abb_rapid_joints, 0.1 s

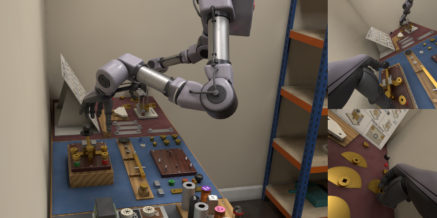R joints 2 32 62 49 -29 -33, 441 -553 17, 7 -13 -99, 99 9 6, 12, tips 15 34 123, 22 61 124, 5 60 124, -11 40 59, -27 37 54. L joints -17 37 127 56 -68 -30, 369 289 210, 3 -4 -100, -64 77 -5, 96, tips 15 12 123, 26 -105 124, 5 -106 125, -16 -106 122, -40 -102 103. Torso joints 586. Base. Camera -25 1492 721, 14 -93 -34, -98 -17 5
T_ROB_R: MoveAbsJ [2.4,31.8,62.0,49.0,-29.2,-33.4], vmax, fine, tool0;
T_ROB_R: g_MoveTo 11.5;
T_ROB_R: Set_thumb [15.2,34.2,123.1];
T_ROB_R: Set_index [21.7,61.1,124.3];
T_ROB_R: Set_middle [5.0,60.4,124.0];
T_ROB_R: Set_ring [-11.5,40.2,58.8];
T_ROB_R: Set_little [-27.1,37.5,54.3];
T_ROB_L: MoveAbsJ [-16.8,36.9,126.7,55.6,-67.9,-30.2], vmax, fine, tool0;
T_ROB_L: g_MoveTo 96.0;
T_ROB_L: Set_thumb [15.0,12.0,123.1];
T_ROB_L: Set_index [25.9,-105.4,124.4];
T_ROB_L: Set_middle [5.0,-106.2,125.3];
T_ROB_L: Set_ring [-16.1,-106.3,121.7];
T_ROB_L: Set_little [-39.7,-102.0,103.2];
Set_torso [585.8];
Set_base [0.0,0.0,0.0];

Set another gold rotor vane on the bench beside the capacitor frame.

T_ROB_R: MoveAbsJ [-1.6,33.6,69.9,44.3,-31.5,-25.1], vmax, fine, tool0;
T_ROB_R: g_MoveTo 0.0;
T_ROB_R: Set_thumb [17.2,54.2,116.1];
T_ROB_R: Set_index [20.8,49.8,120.4];
T_ROB_R: Set_middle [5.0,51.4,120.0];
T_ROB_R: Set_ring [-11.5,41.2,56.6];
T_ROB_R: Set_little [-27.1,38.5,52.9];
T_ROB_L: MoveAbsJ [-16.8,36.8,126.7,55.5,-67.9,-30.2], vmax, fine, tool0;
Set_base [-0.3,0.1,0.0];
